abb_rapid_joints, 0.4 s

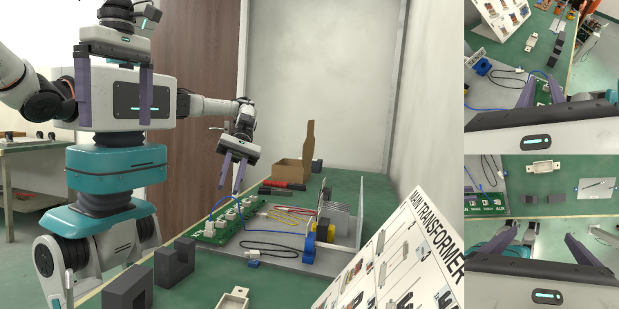R joints 148 52 -110 120 -47 97 -116, 304 -215 330, 0 0 -100, 0 -100 0, 128. L joints 89 74 -101 135 -85 33 6, 374 96 147, 24 -72 -65, -79 -54 31, 32. Torso joints 355. Base. Camera 830 -628 364, -52 84 -15, 85 53 4
T_ROB_R: MoveAbsJ [148.1,52.4,-110.1,120.4,-47.2,97.3,-115.5], vmax, fine, tool0;
T_ROB_R: g_MoveTo 128.0;
T_ROB_L: MoveAbsJ [88.9,74.0,-101.1,135.0,-84.9,33.3,5.6], vmax, fine, tool0;
T_ROB_L: g_MoveTo 31.7;
Set_torso [355.2];
Set_base [0.0,0.0,0.0];

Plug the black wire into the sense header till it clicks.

T_ROB_R: MoveAbsJ [148.1,52.5,-110.1,120.5,-47.2,97.2,-115.5], vmax, fine, tool0;
T_ROB_L: MoveAbsJ [99.8,55.2,-98.5,123.0,-82.4,53.8,47.4], vmax, fine, tool0;
Set_base [-0.2,0.0,0.0];
